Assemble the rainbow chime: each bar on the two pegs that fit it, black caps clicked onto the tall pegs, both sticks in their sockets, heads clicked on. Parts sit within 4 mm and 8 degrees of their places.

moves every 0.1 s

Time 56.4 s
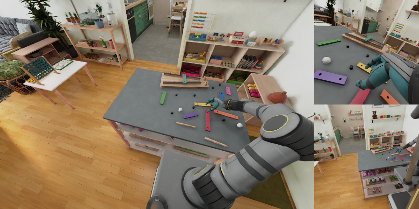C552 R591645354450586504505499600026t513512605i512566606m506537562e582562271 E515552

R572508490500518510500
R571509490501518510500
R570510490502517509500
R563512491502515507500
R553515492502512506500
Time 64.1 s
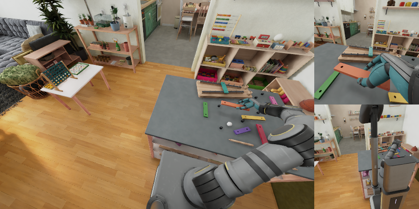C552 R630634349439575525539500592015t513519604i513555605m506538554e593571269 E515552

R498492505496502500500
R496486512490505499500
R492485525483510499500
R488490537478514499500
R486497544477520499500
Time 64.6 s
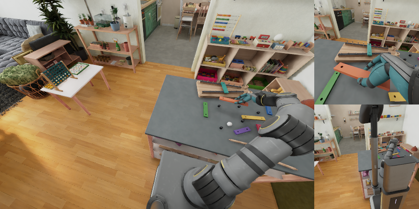C552 R628630358442580516549518585015t513519604i513555605m506538554e588569275 E515552

R485502546478524498500t501509498i501492498
R486504544482528496500t501511498i501491498
R486505543485530494500t501512497i501489497m500500499
R486506541490532493500t501513497i502487497
R485506541494533491500t501514497i502486496
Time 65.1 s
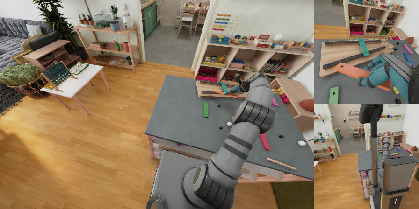C552 R622633376455587518580531551014t513520604i512556605m506538553e576573291 E515552

R484507540499533490500t501515496i502485495
R484507541503532489500
R484507541508531488500
R484508542513529488500
R483509543518527488500
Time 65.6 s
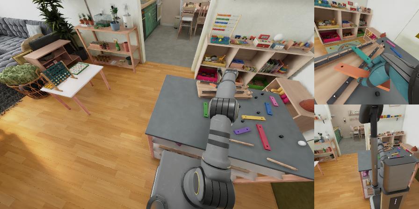C552 R617636395483590541598514511014t513520604i512555605m506538553e560580303 E515552

R483512544522524489500
R484515541523519491500
R487517536521514494500
R491518525516510496500
R494517514511506498500
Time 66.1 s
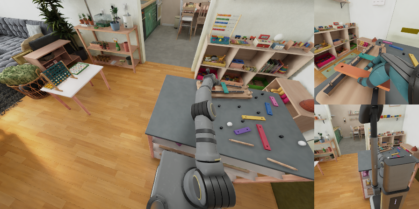C552 R612642411505575566599503489014t513520604i512555605m506538553e550595311 E515552

R497512506506503499500t501512497i502488497
Rt500508498i501492498
Rt500506499i501494499
hold
Rm500500501
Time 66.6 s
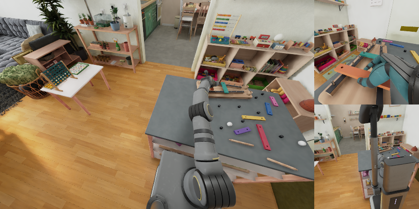C552 R611645412506573568599503488015t513520604i512556606m506538553e548598312 E515552

R501499499
hold
hold
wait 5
R502500499
hold
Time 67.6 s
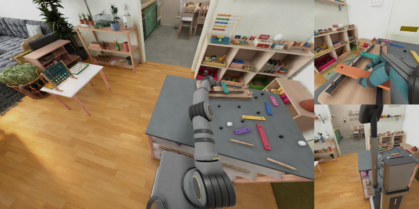C552 R611644412506573568599503488015t513520604i513556606m506538554e548598312 E515552

hold
hold
hold
R501501498502501497500
R502502497503502494500
hold
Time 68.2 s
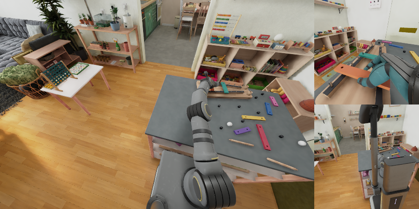C552 R612645412510571570599499486015t513520604i513556606m506538554e547598312 E515552

R501501499502501497500
R500502500
R500504500
R500506500
R501507500
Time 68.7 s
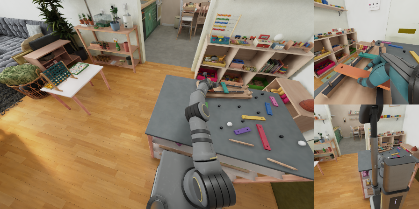C552 R612647412512570570599498486015t513520604i513556606m506538554e545600312 E515552

R501507499
R501507499
R500507499
R501506499
R501504500
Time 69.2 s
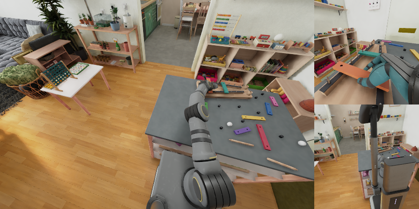C552 R612650412512570570599498486015t513519604i513556606m506538554e545602312 E515552

hold
hold
hold
R501500500497500500500
R501501501494500500500
R501502501492500501500
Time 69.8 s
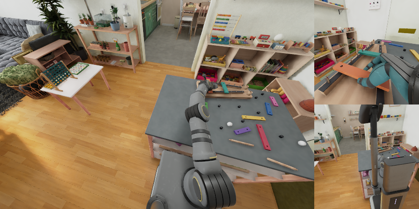C552 R612650412512572569599497486015t513519604i513556606m506538554e547603312 E515552

R501503501492500501500
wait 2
Rt501508498i501493498
Ri501494498
hold
Rt500506499i500495499
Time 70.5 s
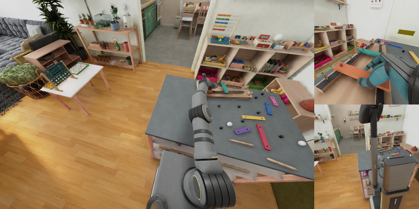C552 R612651412511577563599497486015t513519604i513555605m506538554e550605312 E515552

Rt500502500i500498500
Rt500499500i500501500
Rt500499500
Rt500498500i500502500
hold
R500498499
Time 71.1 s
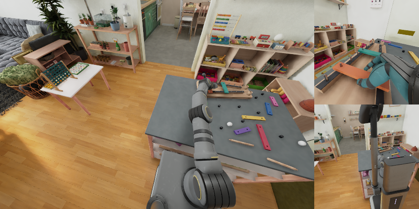C552 R612651412511577563599497486019t513516604i512558605m506538554e550605312 E515552

R500491499
R500482500i500503500m500499502
R500469500t500502500m500499505
R501461500i500502500
R501457500m500500505
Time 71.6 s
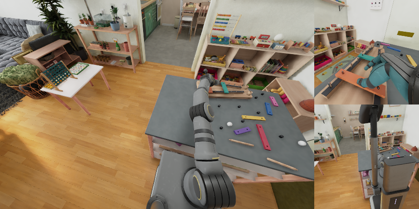C552 R612641412511577563599497486018t513518604i512561605m506537558e550600312 E515552

R501462499m500500504
R500475499
R500488499
hold
R501499500
hold
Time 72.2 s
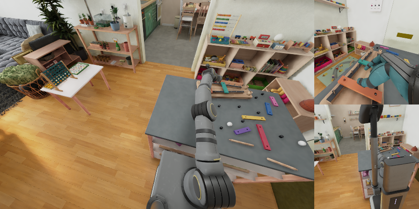C552 R612633412511577563599497486018t513518604i512561605m506536562e551596311 E515552

hold
hold
R503500498499500501500
R510501494499500503500
R520503488498499505500
R531505481498499507500
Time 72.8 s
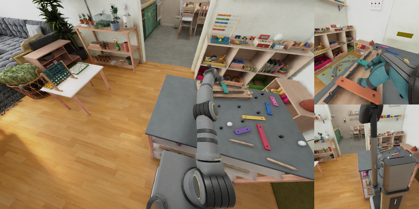C552 R614633410509578562599500486018t513518604i512561605m506536562e553595310 E515552

R541506474498498510500e518487494
R549506467499498512500
R555504460500497513500
R558502453503496512500e532475482
R559498447506496511500e532472477
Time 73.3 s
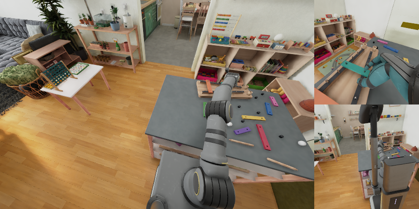C552 R634636396493578562598516490018t513518604i512561605m506536562e563587306 E515552

R559494441509497508500e531470473
R558490436511498504500e531468468
R555488432511499500500e528468464
R551486428511501497500e525468460
R546485425509504494500e520468457
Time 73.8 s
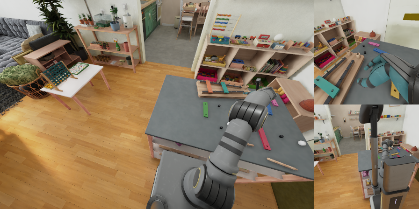C552 R658631369487567573597523496018t513518604i512561605m506536562e575574292 E515552

R539486422507506491500e515469456
R531488422503508490500
R523491423499509490500
R515495426496509491500
R508499430493508492500e495478463
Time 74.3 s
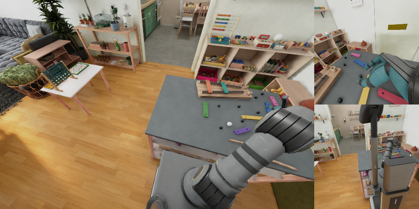C552 R672626336505564577598510485018t513518604i512561605m506536562e579561274 E515552

R501502436491507494500e492481466
R495504444490506496500e490484471
R492505452490505498500e489487476
R490506461491504499500e489489481
R491506470492503500500e491492486
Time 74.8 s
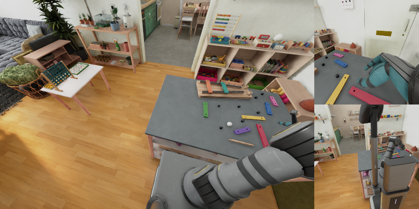C552 R671628311516573567597501475018t513518604i512561605m506536562e575554261 E515552

R492505479494502500500e493494490
R495503488496501500500
hold
hold
hold
hold
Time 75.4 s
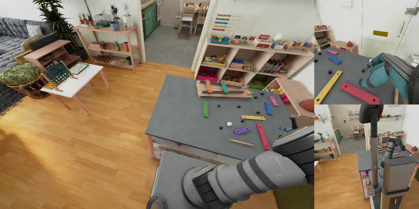C552 R669629306517576562596500473018t513518604i512561605m506536562e573553259 E515552

hold
R499500501
hold
hold
R500500501
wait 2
R500510501t499496500i500503500
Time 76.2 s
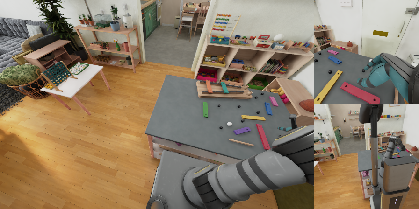C552 R668629306517576562596500473018t513518604i512561605m506536562e573553259 E515552

R500522501t499494500i500505500
R500537502t500495500i500505500
R501545501
R501548500
R501544500
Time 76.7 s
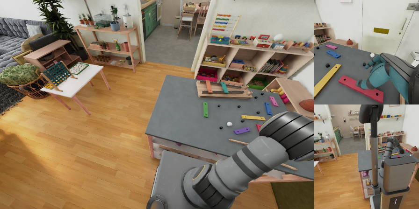C552 R668644306517577562596500473026t513513604i512566606m506537562e576559272 E515552

R500536500
R500526500
R500515500
hold
hold
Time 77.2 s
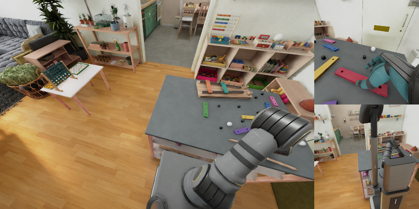C552 R668655306517576562596500473026t513513604i512566605m506537562e580565279 E515552

hold
R500506502
R501513503500499500500e507508503
R501517502
R501516501
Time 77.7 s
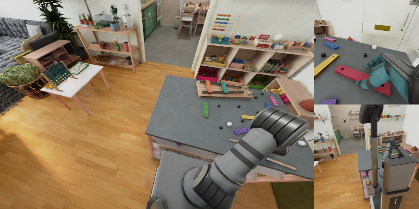C552 R669659307517576562597500474026t513513604i512566605m506537562e582567280 E515552

R501514500
R500512500
R500508500
hold
hold
Rt500503500i500497500
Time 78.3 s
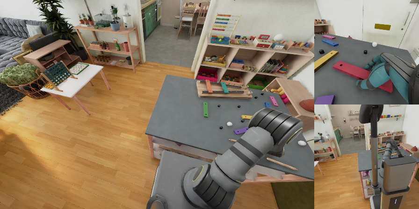C552 R669663307517576562597500474026t513513604i512566606m506537562e583570282 E515552

Rt500506500i500495500
Ri500494500
Rt499505500i500494500
Rt499504500i500494500
Rt500504500i500494500
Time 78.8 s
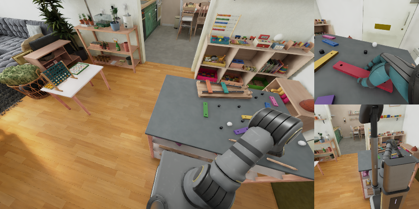C552 R669663307517576562597500474016t513519605i513559606m506537562e583570282 E515552

Rt500504500i500494500
Rt500502499i501495499
Rt500508498i501490497m500500499
Rt501513497i502486496m500500497
R500499500t500509498i501492498
R500491500501500501500t500507499i501495499m500500497
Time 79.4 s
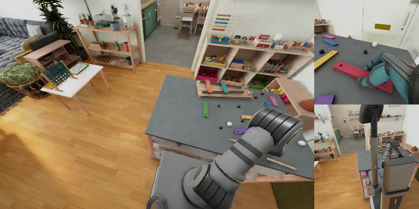C552 R669663307517576562597500474014t513520604i513556605m506537559e583570282 E515552

R498481501504500502500m500500497
R489470507509498506500
R478466515514496509500m500500497
R467470527515493514500
R460477536514489518500t501508498i501492498
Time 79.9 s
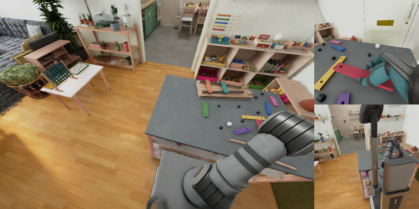C552 R662652311507568573597512478014t513520605i513557606m506537555e580561272 E515552

R456485543510486521500t501509498i501490497m500501498
R455489546506485522500t501511498i501489497
R455491548502484521500t501512497i501488496
R456491550497484520500t502514496i502487496
R458492551492485517500t502515496i502486496
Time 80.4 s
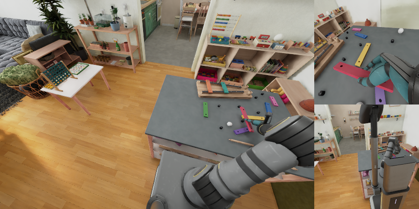C552 R643646331472559576591542501014t513521604i513556605m506538553e578558268 E515552

R459492553488486514500m500500499
R461491554484488509500
R463490556483490504500
R465490559482493498500
R466490560483495493500t501510498i502490498
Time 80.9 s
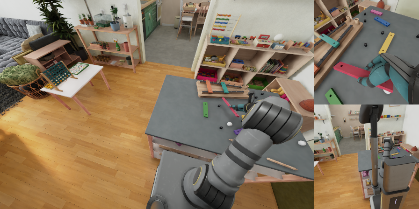C552 R625642354452568555584554505014t513521604i512556605m506538552e570561282 E515552

R467490562486498488500t500506499i501494499
R469490562489500485500m500500501
R471490562494503482500t500506499
R472491562498505480500
R472491562503506479500t500508498i501492498
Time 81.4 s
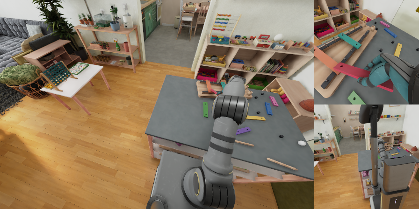C552 R613639380470585543594535497015t513520604i513557606m506538553e556571298 E515552

R472492562507506479500t500509498i501490498
R473495562511506480500t501511497i502489497
R474500560514506481500t501512497i502487496
R478509552514506485500t501513497i502486496m500500499
R483517541512505488500t501514496
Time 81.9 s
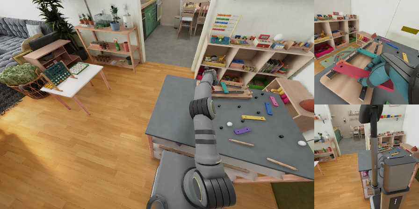C552 R603638406499583556599507491014t513521604i513556605m506538553e545589309 E515552

R490521526509504492500i502486496
R496520514507503494500
R499513505t501512497i502488496
Rt500507499i501493498
Rt500506499i501494499m500500501
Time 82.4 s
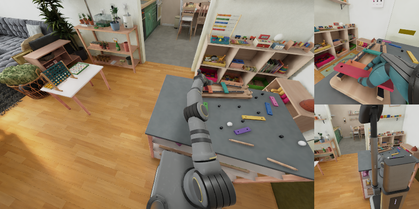C552 R600645414508577564599500488014t513521604i512556605m506538552e544600312 E515552

hold
hold
hold
hold
R502499499
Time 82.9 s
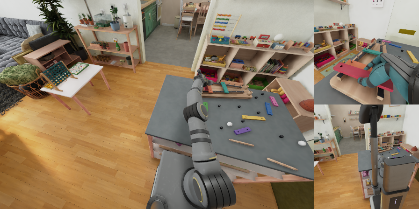C552 R600645414508577564599500488015t513520604i512557606m506538553e544600312 E515552

hold
hold
hold
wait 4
R500503499504501499500
R500506499507501497500
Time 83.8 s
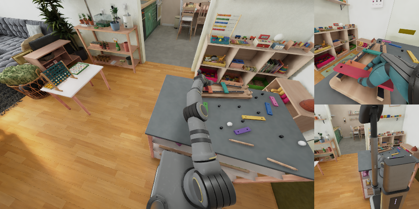C552 R601645414509575565599500487015t513520604i512557606m506538553e543600312 E515552

R500507499507501497500
R500505499
R501504499
R500505499
R501505500
